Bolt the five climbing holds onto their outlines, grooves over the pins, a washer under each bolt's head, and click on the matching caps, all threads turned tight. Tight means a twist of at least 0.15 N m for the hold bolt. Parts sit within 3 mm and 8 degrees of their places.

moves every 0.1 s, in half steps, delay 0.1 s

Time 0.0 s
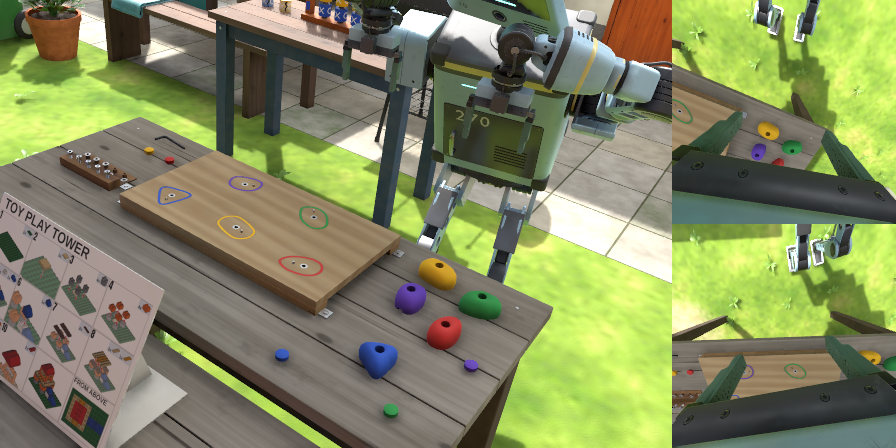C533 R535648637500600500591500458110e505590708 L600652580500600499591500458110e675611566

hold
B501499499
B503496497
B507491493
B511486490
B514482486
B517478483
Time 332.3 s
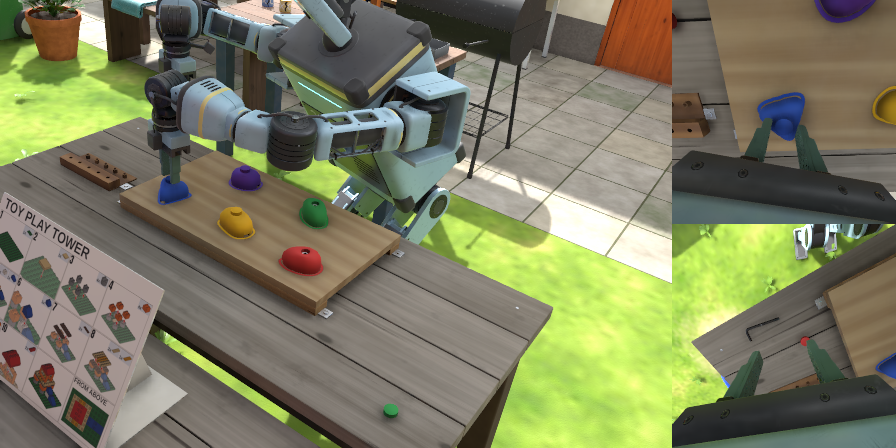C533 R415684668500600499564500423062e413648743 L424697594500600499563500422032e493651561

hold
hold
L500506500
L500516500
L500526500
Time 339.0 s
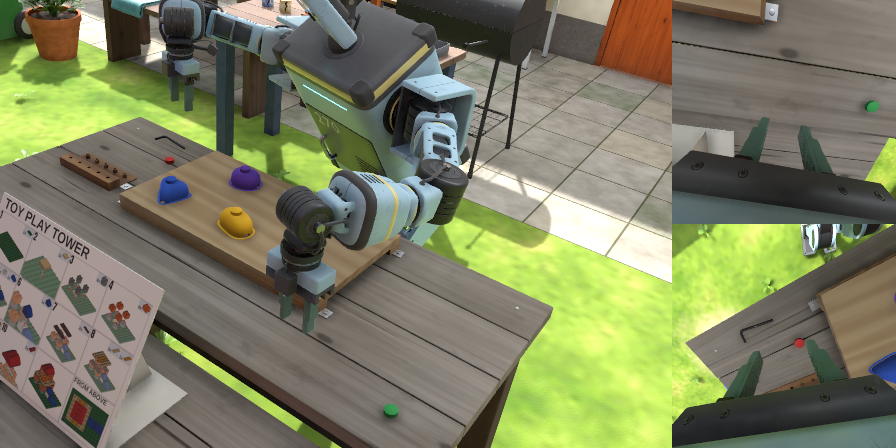C533 R420684663500600499565500424062e418648736 L506692468501600500576499435042e567650516

B492533510
B491534511
B491534511
B492534510
B493531509
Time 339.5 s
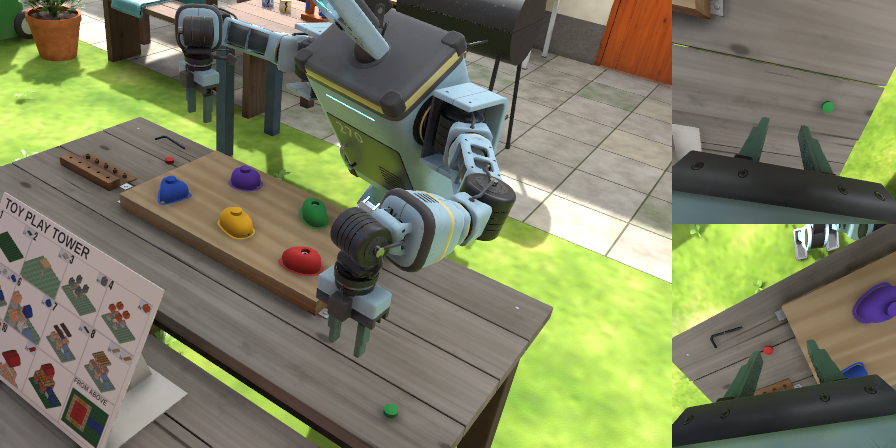C533 R433684648500600499567500426062e428648723 L527692457501600500579499438042e583650508

B493527509
B494523507
B496517505
B498510503
hold
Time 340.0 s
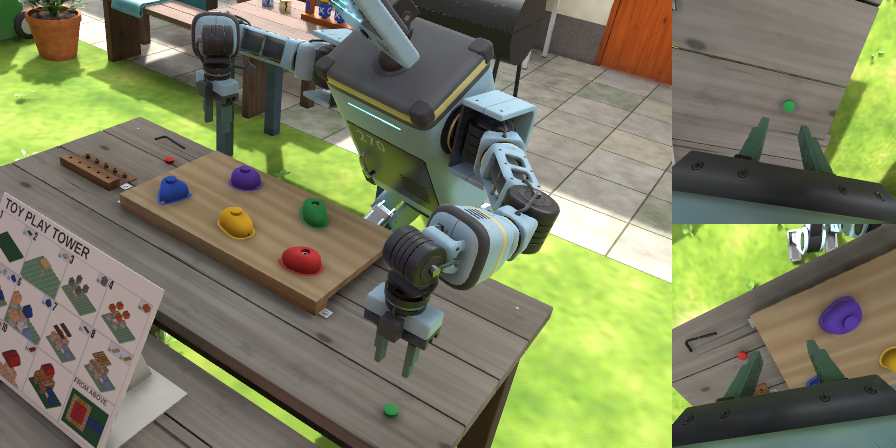C533 R446684636500600500570500428062e438648710 L545692448501600500580500441042e600650501

hold
hold
hold
hold
L502542499
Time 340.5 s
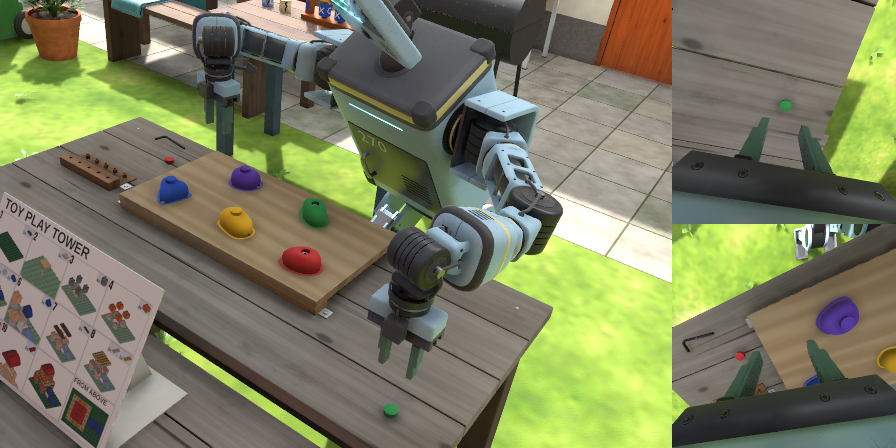C533 R446684636500600499570500428062e438648711 L545692448501600500580499441042e600650501

L504582499
L504588499
L502568499
L502544499
L502526499
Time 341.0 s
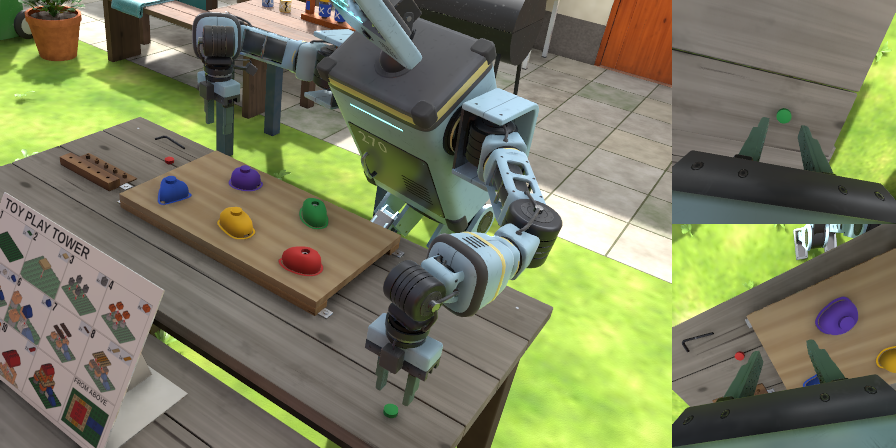C533 R446684636500600499570500428062e438648711 L546709448501600500580499441042e602658501

L500512500
hold
hold
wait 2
L500512500
L500524500
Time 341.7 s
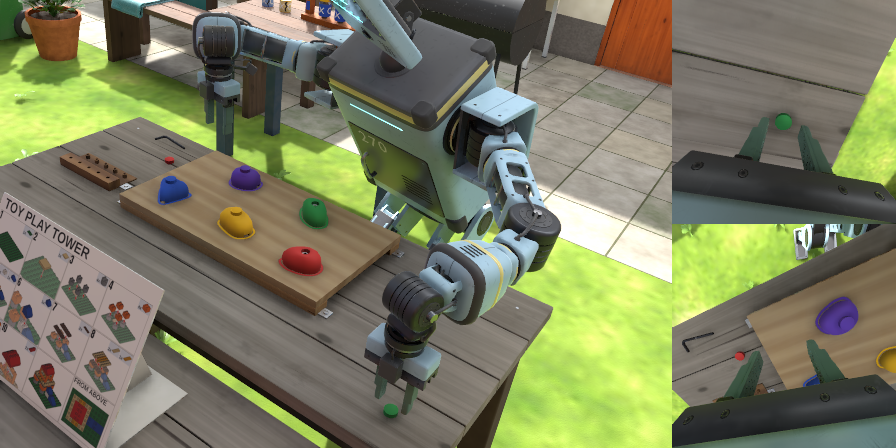C533 R446684636500600499570500428062e438648711 L546712448501600500580499441042e602658501

L500528500
L500522500
L500512500498500501500
L500504500498500501473
L500500500
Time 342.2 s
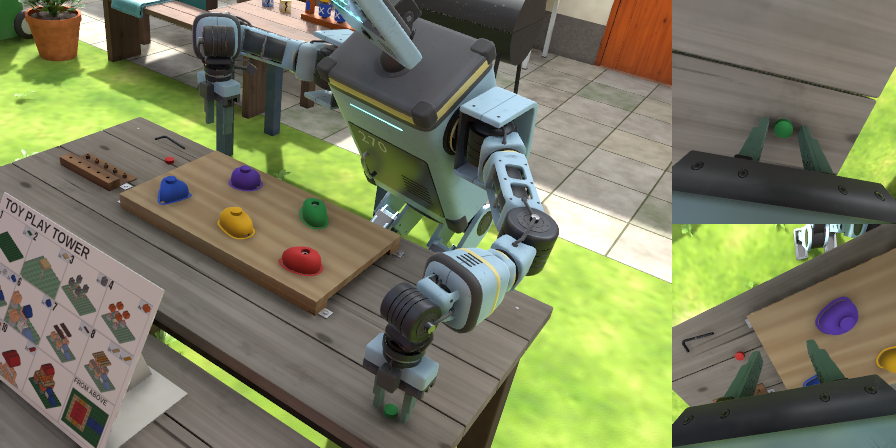C533 R446684636500600499570500428062e438648710 L546717448501600499580499441042e602661501

hold
hold
hold
hold
L500492500
L499448503e504472499
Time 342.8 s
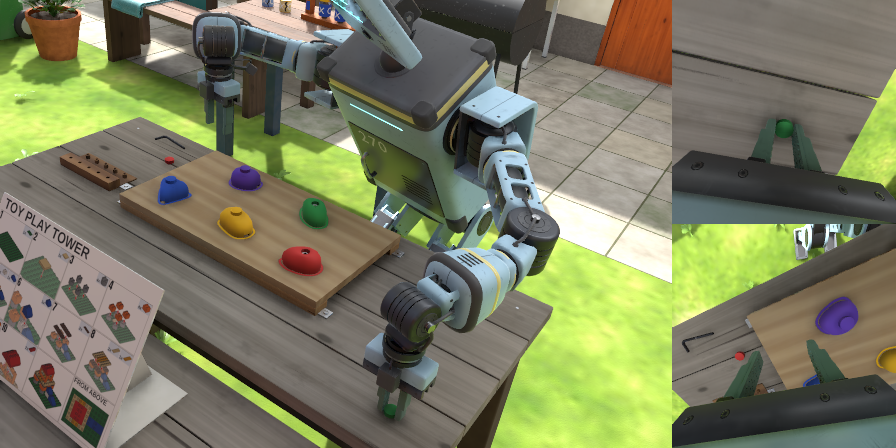C533 R446684636500600499570500428062e438648710 L546717448501600499580499440024e602661501

L496402512
L486392546
L476414582
L471438602
L467458609503500501500e522484502
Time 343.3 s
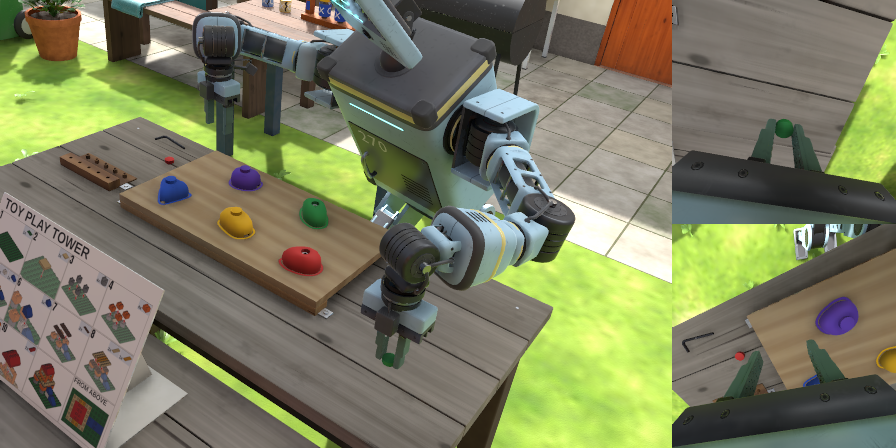C533 R446684636500600499570500428062e438648711 L541694463500600498580499441024e607652501

L465478619
L463492626
L461500627
L459502627
L460502629
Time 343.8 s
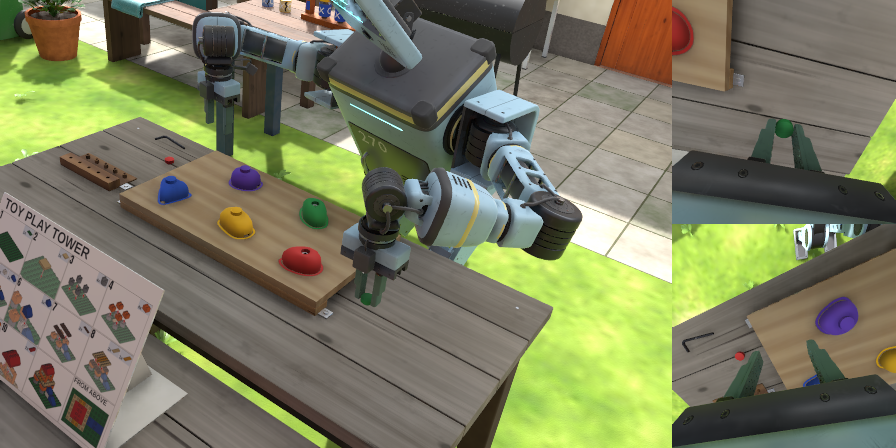C533 R446684636500600499570500428062e438648710 L532691495500600498580499441024e607652501

L462502629e456498498
L461502627e448490499
L461502627
L461500627
L463502626
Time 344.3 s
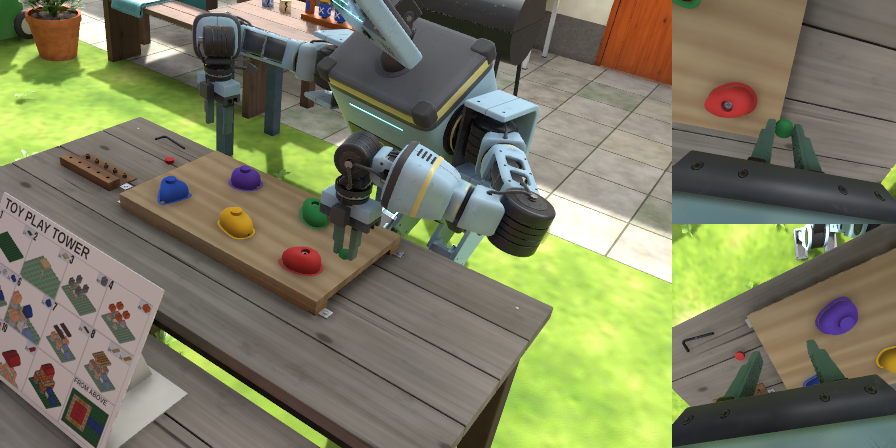C533 R446684636500600499570500428062e438648710 L522691529500600498580499441024e592651501

L462500624
L462500624
L462500622e396490532
L464500617e398488540
L468500605e409490542
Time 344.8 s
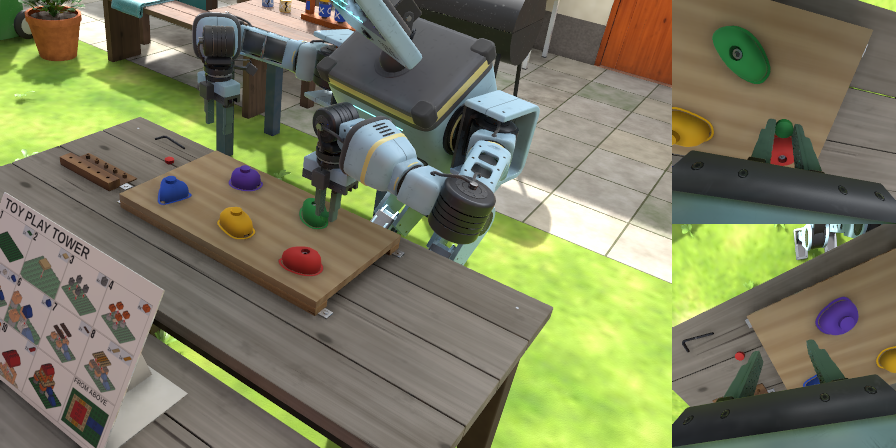C533 R446684636500600500570500428062e438648710 L512691562499600498580499441024e566649508

L473500590e424492541
L479500573e439494537
L485500555e454496531
L489500537e471498520
L493500522e485498510
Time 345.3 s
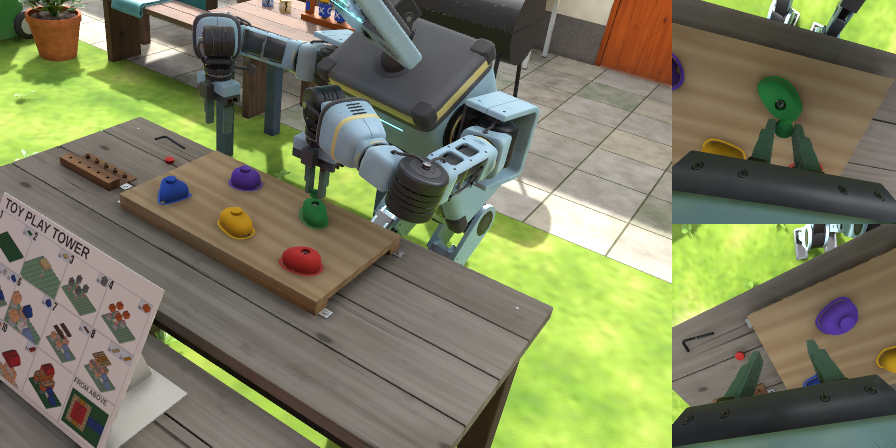C533 R446684636500600499570500428062e438648710 L507691579499600499580500441024e552648516

L497500510
hold
hold
hold
L505524509
L510546515
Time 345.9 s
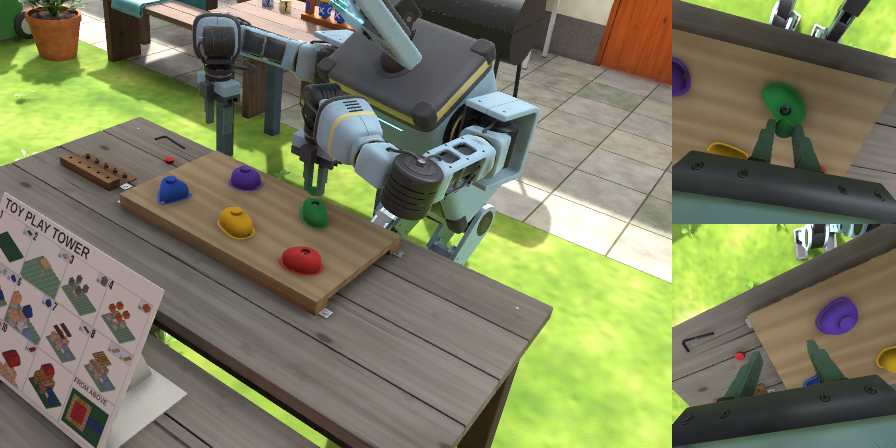C533 R446684636500600499570500428062e438648710 L506691581499600499580500441024e549648518

L509544512
L504528505
hold
L500504500
hold
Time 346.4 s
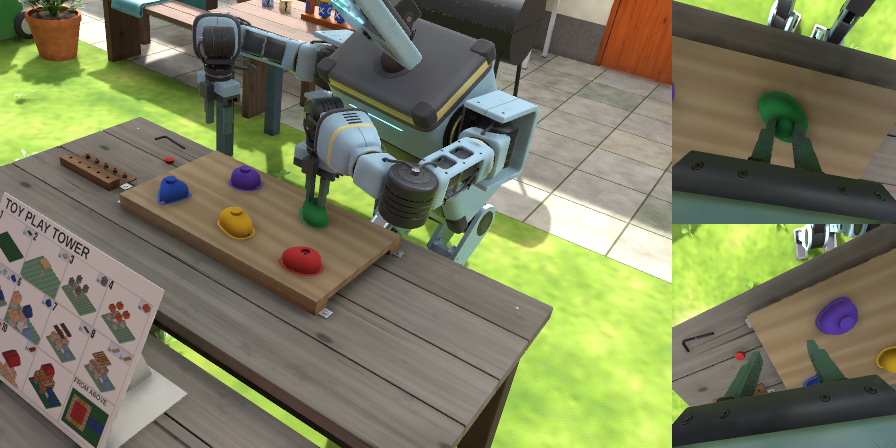C533 R446684636500600499570500428062e438648710 L508699583499600499580500440024e549652518

hold
L500502500500500500510
L500502500500500500509
hold
hold
L500492500
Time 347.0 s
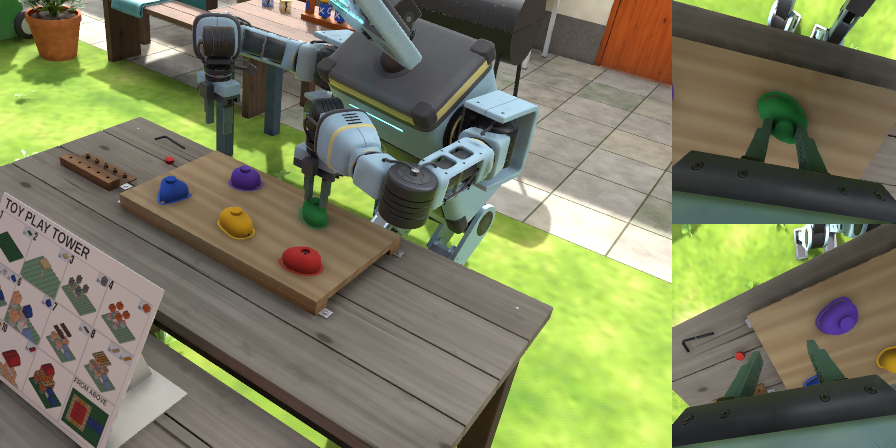C533 R446684636500600499570500428062e438648710 L508700583499600499580500440033e549652518

L500478500
L500474500500500500476
hold
hold
L499500498
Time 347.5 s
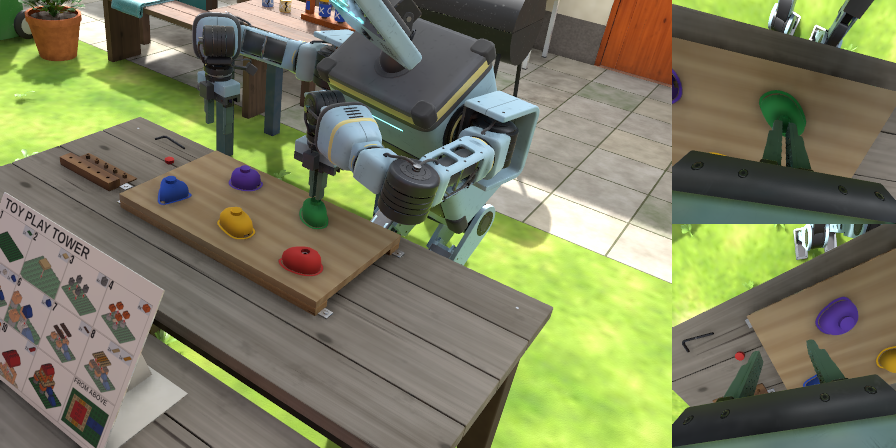C533 R446684636500600499570500428062e438648710 L508696583499600499580500440007e549650518

L499506498
L500516500
L500526500
L500530500
L502534499
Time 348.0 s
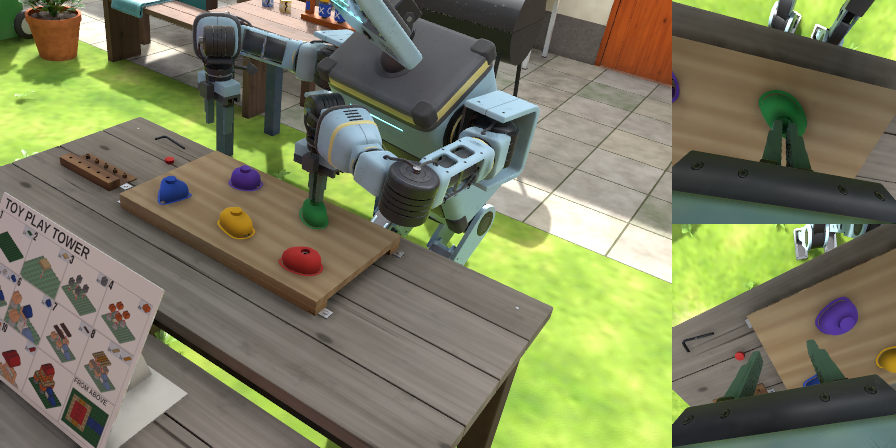C533 R446684636500600499570500428062e438648710 L508697583498600499580501441007e549651518

L503534501501500497500
L503524501
L502502499
L503492501501500497526
L501492502
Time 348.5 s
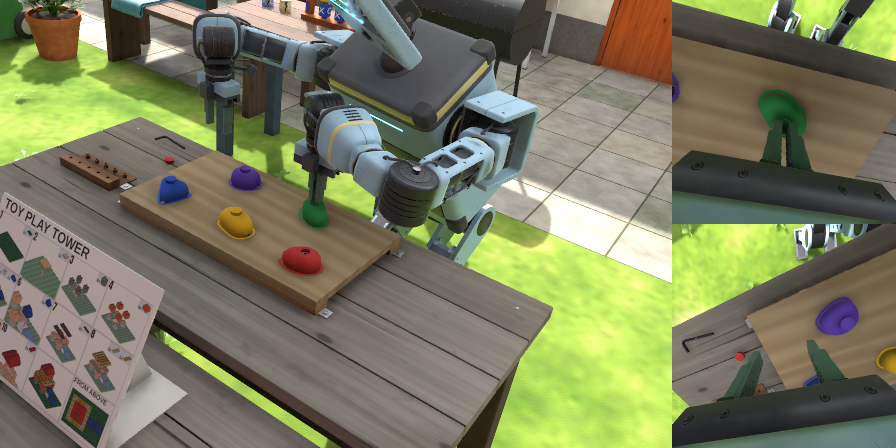C533 R446684636500600499570500428062e438648710 L508697583500600499580500441014e549651518

L500494500
hold
L500506500
L500520500
L500524500
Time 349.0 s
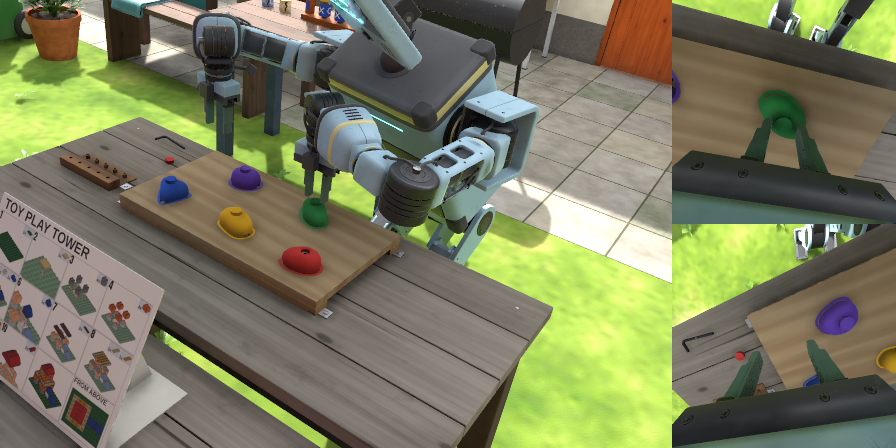C533 R446684636500600499570500428062e438648710 L508697583500600499580500441033e549651518

hold
hold
hold
L500500500500500500482
hold
hold
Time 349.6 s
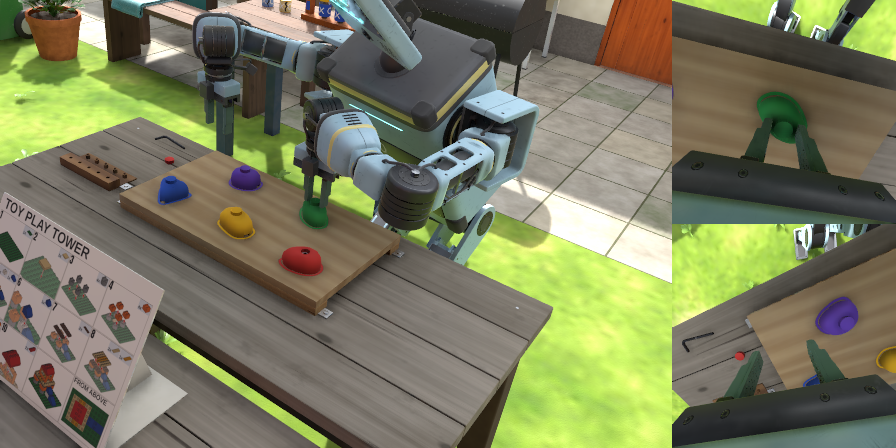C533 R446684636500600499570500428062e438648710 L508700583499600500580500441025e549653518

hold
hold
L500496500
hold
L500494500
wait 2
R456522519500500500480 L502494499500500500512
R409546537 L504490494500500500538
R392560547 L523472470498502501500e531478479
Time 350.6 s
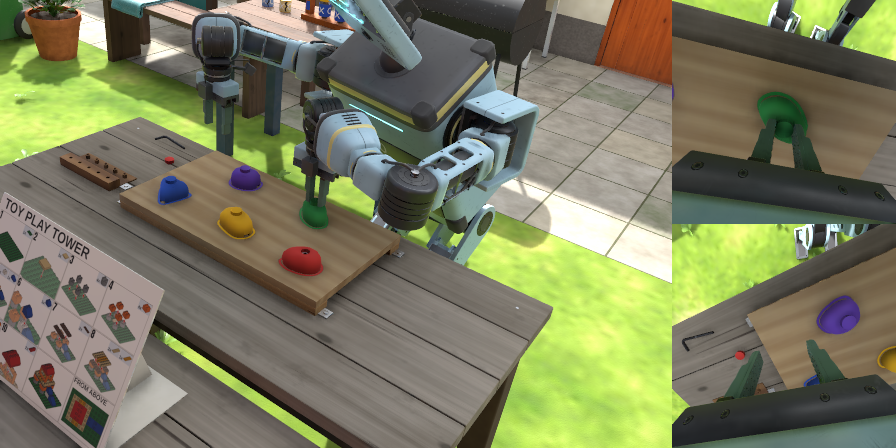C533 R440687638500600500570500428048e440650715 L508700583500600500580500441024e549653518

R396562543 L547458439498504501500e565472457
R409566536 L567464414500506500500e595482446
R424572532 L576478404501508497500e619496441
R443566524 L579482399499508498500
R460556518 L580484398499508498500
